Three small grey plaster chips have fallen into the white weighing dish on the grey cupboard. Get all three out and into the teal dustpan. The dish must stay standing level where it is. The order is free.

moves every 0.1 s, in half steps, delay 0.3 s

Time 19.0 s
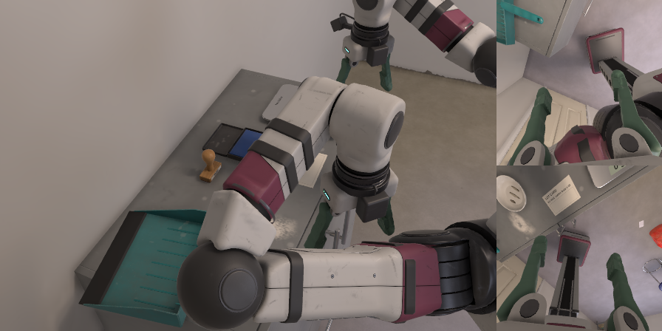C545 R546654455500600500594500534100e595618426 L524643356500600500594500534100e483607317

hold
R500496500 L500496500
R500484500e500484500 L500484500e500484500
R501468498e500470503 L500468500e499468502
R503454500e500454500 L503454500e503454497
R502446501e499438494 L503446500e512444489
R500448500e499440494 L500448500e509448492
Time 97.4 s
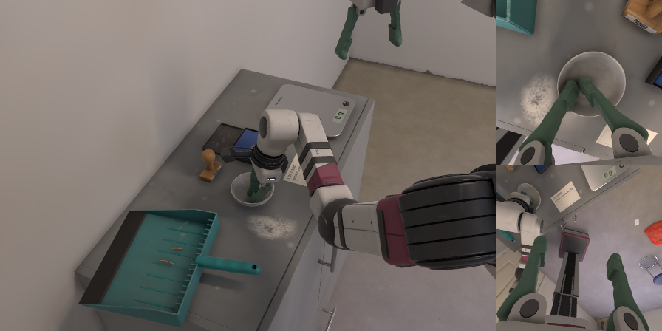C545 R546627454500600500594500534100e595591426 L489710436476597504475490596005e528665380

hold
L500508503500500500500
L499508504502500501500
L499508504500500500500
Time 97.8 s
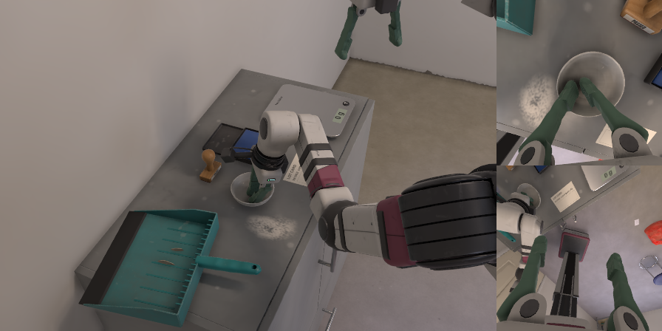C545 R546627454500600500594500534100e595591426 L489710436475597505476489596005e528665380

L499508504497500497500
L499508504493498496500
L499506502491498498500
L499504502491498498500
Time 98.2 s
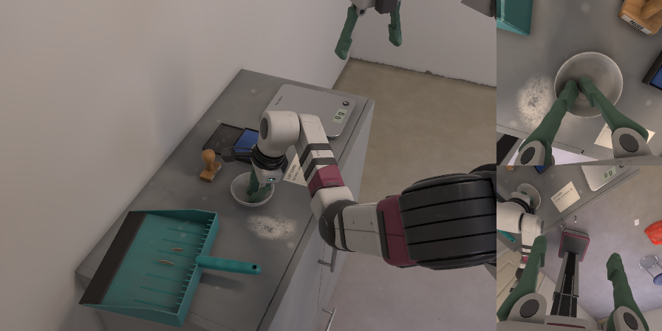C545 R546627455500600500594500533100e595591426 L488710437475597505476488596006e528665380

L500504503490498497500
L499504504490498497500
L497502503494498498500
L499502502
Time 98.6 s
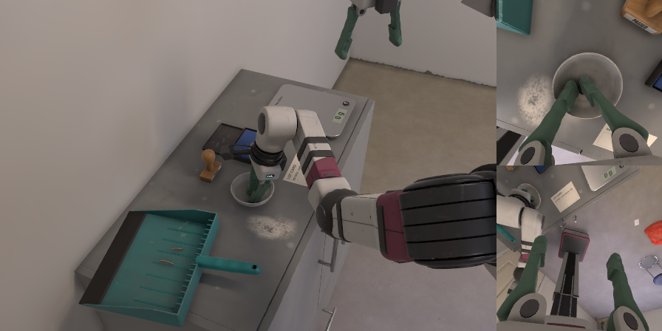C545 R546627454500600500594500534100e595591426 L488711438477597499474495597005e527662383

hold
L500502500500500500500
hold
L500502500500500497500
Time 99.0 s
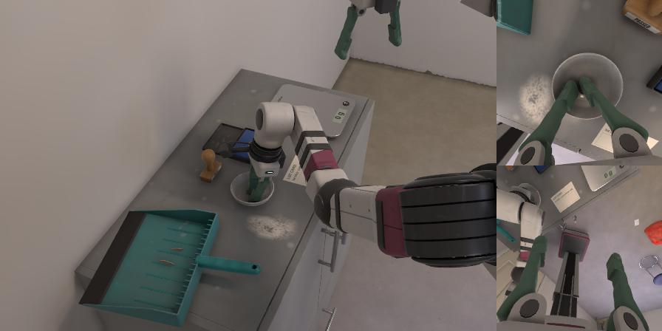C545 R546627455500600500594500534100e595591426 L488711438478597495473499596005e527659386

L500502500503500487500
L502502501506500477500
L503504503509500474500
L503504503509500474500
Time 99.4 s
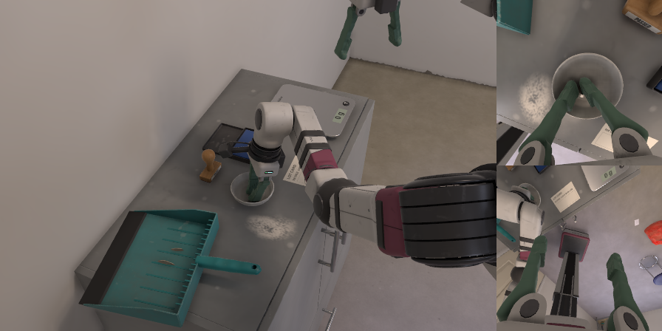C545 R546627455500600500594500534100e595591426 L488711438480598495473500596005e526659386

L503502500505500484500
L502502501
hold
L502502501500500500500
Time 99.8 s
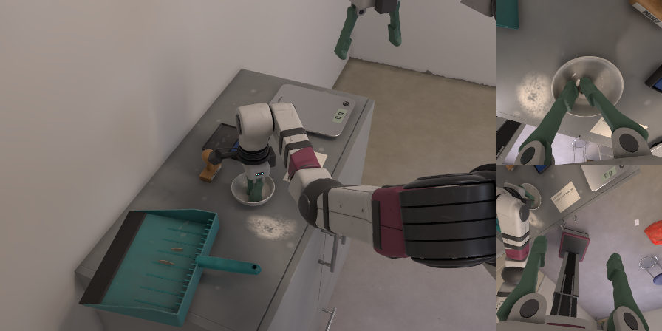C545 R546627455500600500594500534100e595591426 L489711438499600500473500596005e520657385

hold
hold
L500502500500500500494
hold
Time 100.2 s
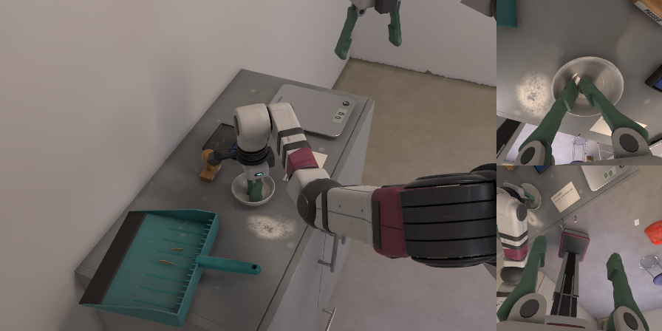C545 R546627455500600500594500534100e595591426 L489711438500600500473500596005e519657385

hold
hold
hold
hold
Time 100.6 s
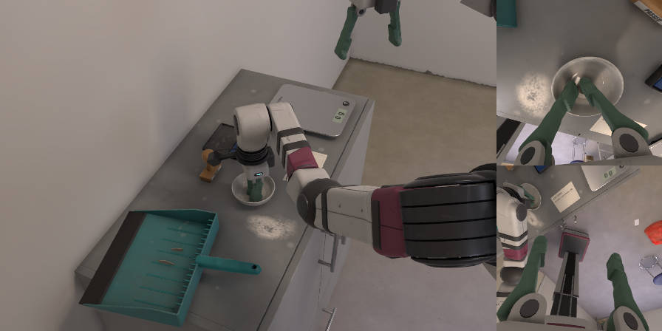C545 R546627455500600500594500533100e595591426 L489711438500600500473500596004e519657385

hold
hold
hold
L499498502
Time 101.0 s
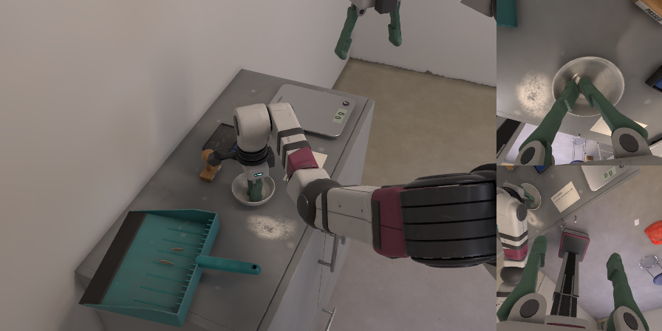C545 R546627455500600500594500533100e595591426 L489711438500600500473500596003e519657385

L499496502
L500492500
L501488498
L500488497
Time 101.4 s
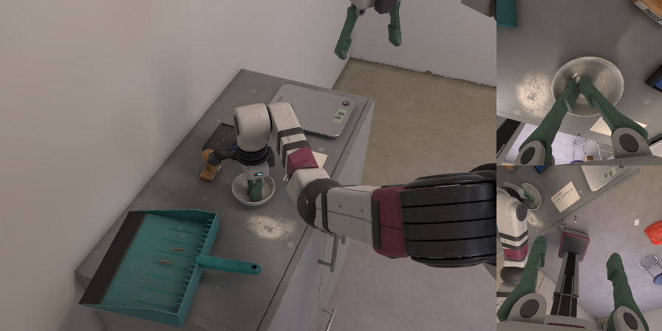C545 R546627455500600500594500533100e595591426 L489711438500600500473500596003e519657385

L500488500
hold
L500498500
hold
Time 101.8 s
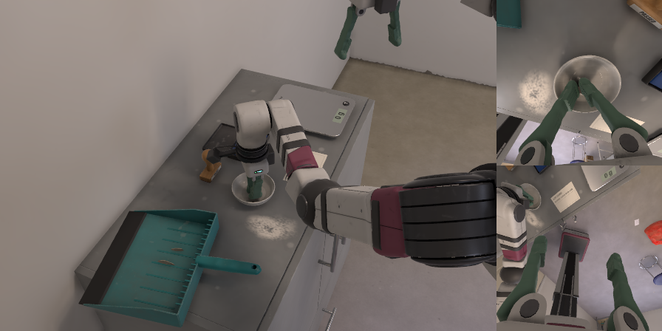C545 R546627455500600500594500534100e595591426 L489709438500600500473500596003e519657385

hold
L494480495
L486460489500502500500
L469448478500506500500
L451448465500510500500
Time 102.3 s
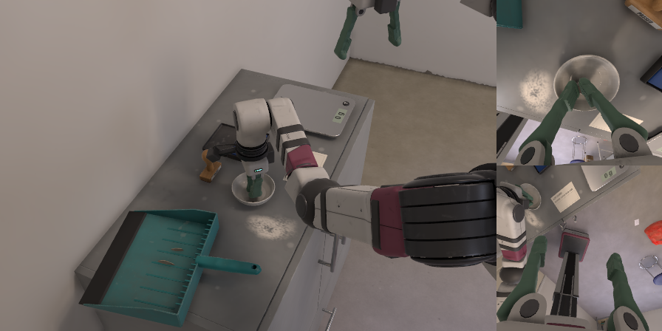C545 R546627455500600500594500534100e595591426 L489708438500600500473500596003e519657385

L434456454498516499500
L425466447498518499500
L419478444500518500500
L419492444500518500500
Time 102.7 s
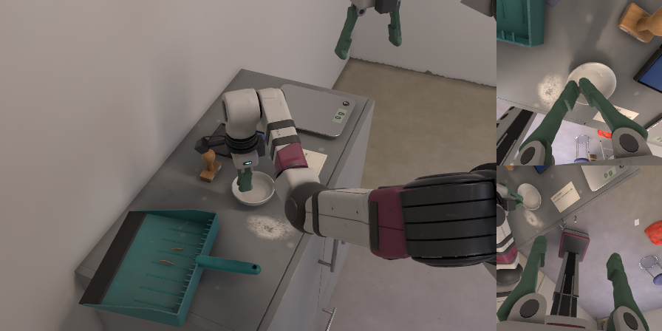C545 R546627455500600500594500534100e595591426 L482698434500600501477499597003e512656381

L421510446499518502500
L425528449499516502500
L440544459502512501500
L457554470502506501500
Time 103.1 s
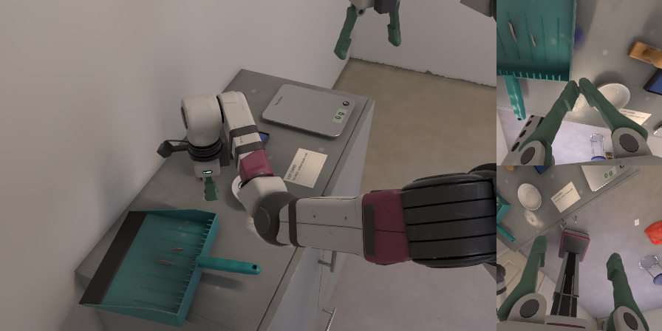C545 R546627455500600500594500534100e595591426 L465693422501600500491500600003e500652373

L474556481
L486550491
L494542498
L497532500
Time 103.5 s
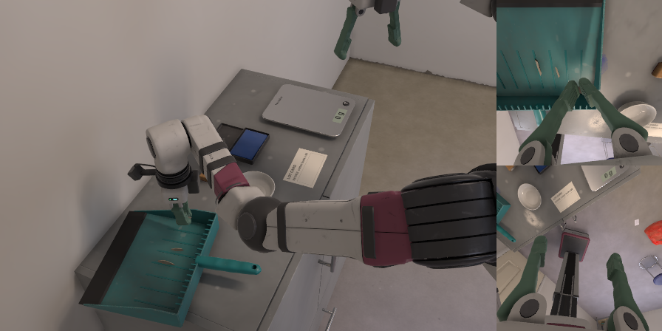C545 R546627455500600500594500534100e595592426 L451702413501600500500500600002e495649369

L500516500
hold
L500500500500502500500
hold
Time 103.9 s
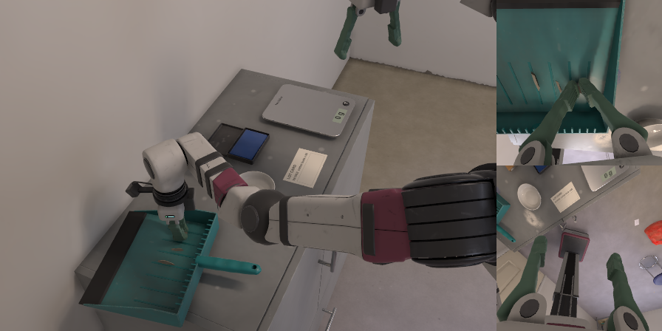C545 R546627455500600500594500533100e595591426 L449711412500600500500500600002e496648372

L502500501
hold
hold
L500498500500500500510
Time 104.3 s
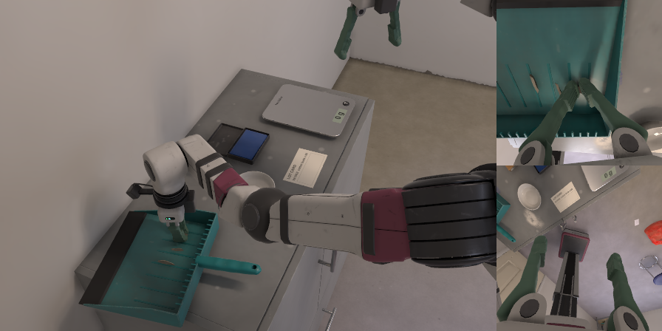C545 R546627455500600500594500534100e595591426 L449712412500600500501500600002e496648373

L500498500500500500508
hold
hold
hold
hold
